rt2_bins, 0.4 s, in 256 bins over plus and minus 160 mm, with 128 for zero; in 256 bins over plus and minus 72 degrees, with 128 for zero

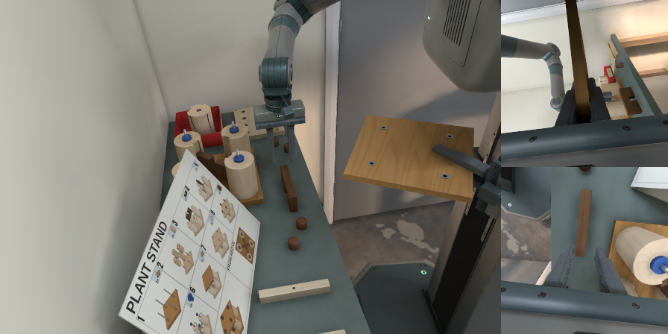R 431 -165 117, 1 -1 -100, 100 9 1, 39. L 79 -5 214, 55 -84 0, 0 0 -100, 15. Base. Camera 434 669 768, 8 -77 -63, -99 -1 -12

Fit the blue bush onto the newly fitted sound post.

0 127 129 117 128 128 128 177 128 128 128 128 128 128 255 128 128 128
